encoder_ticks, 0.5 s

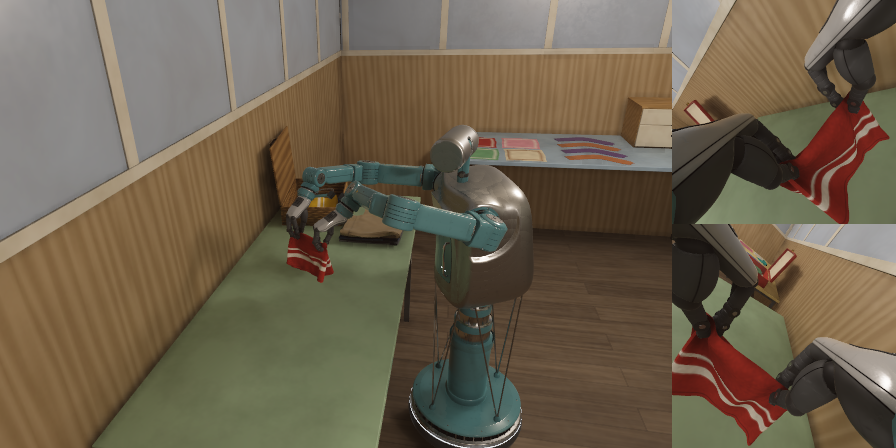R joints 102 19 -79 63 89 -58 0, 668 -42 242, 6 10 -99, 72 69 11, 0, tips 14 34 124, 21 48 125, 8 51 125. L joints 122 15 -105 95 67 -86 112, 586 54 241, 17 -6 -98, -88 -47 -12, 0, tips 16 -36 125, 21 -50 126, 4 -51 123. Torso joints 254. Base. Camera 623 1562 1040, -5 -90 -43, -100 8 -3
3213,2264,1149,2763,3055,1385,2048,0,14,34,124,21,48,125,8,51,125,3441,2216,850,3134,2805,1067,3320,0,16,-36,125,21,-50,126,4,-51,123,254,0,0,2048

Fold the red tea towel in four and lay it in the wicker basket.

3250,2275,1125,2786,2954,1401,2244,0,20,74,104,18,23,111,5,39,119,3439,2250,866,3064,2775,1193,3112,0,20,-75,104,18,-22,111,5,-44,119,254,0,0,2048
